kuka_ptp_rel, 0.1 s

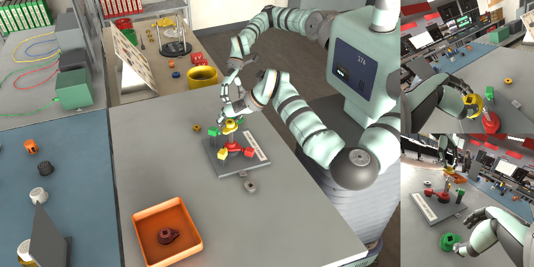R joints 17 81 -19 130 91 -54 50, 391 -231 86, -13 37 -92, 94 34 0, 42, tips 13 12 104, 20 67 105, 5 67 105. L joints 77 40 -59 114 75 -92 119, 485 -22 159, -2 -39 -92, -100 5 0, 22, tips 13 -23 104, 20 -56 105, 5 -58 105. Torso joints 252. Base. Camera 736 682 754, -16 -74 -65, -96 27 -7

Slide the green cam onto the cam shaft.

R: PTP_REL {A1 -0.65, A2 -0.60, A3 -0.44, A4 -0.29, A5 -1.01, A6 0.46, A7 -0.47}
L: PTP_REL {A1 0.36, A2 -0.92, A3 -0.44, A4 0.01, A5 -0.21, A6 -0.66, A7 1.14}
L: GRIP(7.0)
